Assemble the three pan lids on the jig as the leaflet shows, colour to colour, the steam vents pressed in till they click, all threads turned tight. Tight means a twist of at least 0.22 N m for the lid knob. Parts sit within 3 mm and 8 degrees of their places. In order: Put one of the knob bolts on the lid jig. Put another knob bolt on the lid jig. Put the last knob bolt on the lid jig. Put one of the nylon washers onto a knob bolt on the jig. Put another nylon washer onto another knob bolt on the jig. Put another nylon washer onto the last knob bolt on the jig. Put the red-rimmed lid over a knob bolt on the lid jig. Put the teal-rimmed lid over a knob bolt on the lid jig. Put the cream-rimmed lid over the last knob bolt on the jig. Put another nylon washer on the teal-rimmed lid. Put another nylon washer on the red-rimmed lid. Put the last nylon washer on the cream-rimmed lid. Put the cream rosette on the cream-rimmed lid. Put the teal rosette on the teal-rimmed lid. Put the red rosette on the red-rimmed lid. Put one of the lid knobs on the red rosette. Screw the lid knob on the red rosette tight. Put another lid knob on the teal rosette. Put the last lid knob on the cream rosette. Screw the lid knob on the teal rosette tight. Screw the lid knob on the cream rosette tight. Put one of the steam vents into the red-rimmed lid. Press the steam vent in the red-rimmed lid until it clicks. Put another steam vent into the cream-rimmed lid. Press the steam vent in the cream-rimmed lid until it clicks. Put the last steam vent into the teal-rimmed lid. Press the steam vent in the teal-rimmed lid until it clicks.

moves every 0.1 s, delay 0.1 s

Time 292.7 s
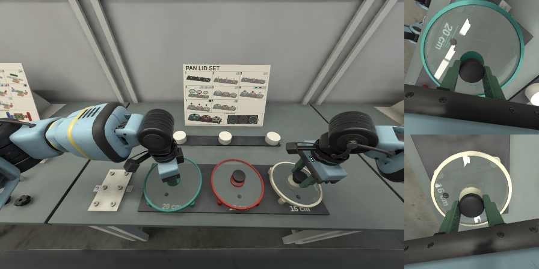C546 R582607298500600499498501600040e641548250 L477607301499600499467500594040e401553290 E500546

R500500500500486500500 L500500500500485500500
R500500500500474500500 L500500500500471500500
R500500500500481500500 L500500500500478500500
R500500500500493500500 L500500500
L500500500500499500500
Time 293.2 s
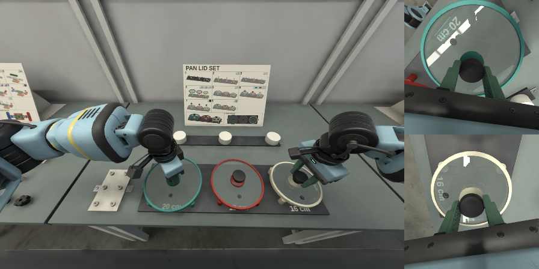C546 R582607298500600499475501597040e641549250 L477607301499600499442500582040e401554290 E500546

hold
R500500500500500500512 L500500500500500500512
hold
hold
hold
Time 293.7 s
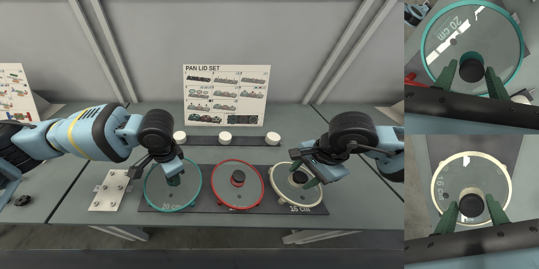C546 R582607298500600499473501596052e641549250 L477607301500600499441500581052e401554290 E500546

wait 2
R500488499 L500488500
R503477501500500500476 L500477500
R514476510500496500500 L500475500
R526483520500492500500 L500482500
R535491527500489500500e501494497 L501490500
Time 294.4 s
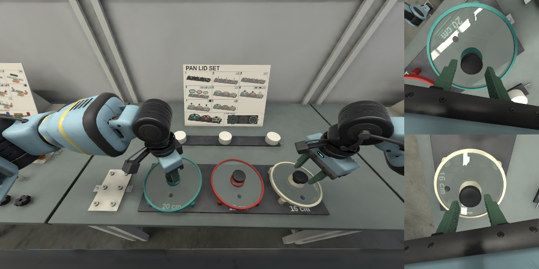C546 R584599299500600499471501596038e642547249 L477600301500600499441500581052e401551290 E500546

R540498530500488500500 L500497500
R541503531500488500500
R540507531500488500500
R540509531500488500500
R540509530500488499500
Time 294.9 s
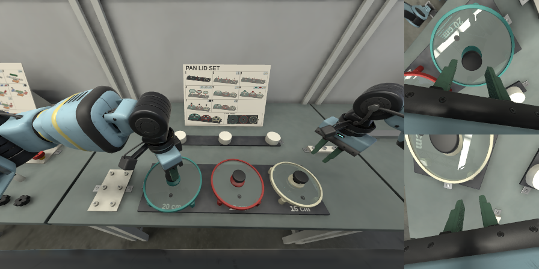C546 R605598315499600499451501587028e642546248 L477597301500600499441500581052e401549290 E500546

R540510530501488499500
R539512530501488499500 L500500500
R539514530500488500500
R538515530500489500500e487502523
R533518526501490499500
